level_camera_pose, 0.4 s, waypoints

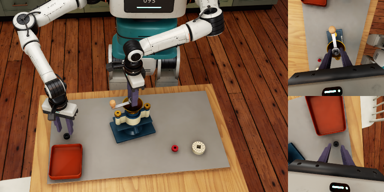R -296 1189 845, 0 100 0, -97 0 25, 40. L -13 1043 897, 0 100 0, -34 0 94, 34. Base. Camera 1254, 2 75 66, 100 -3 0
R426797461500600500403500525040 L497761474500600500466500594034 B500500500

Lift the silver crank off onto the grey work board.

R427797461500600500403500525040 L497749474500600500466500594001
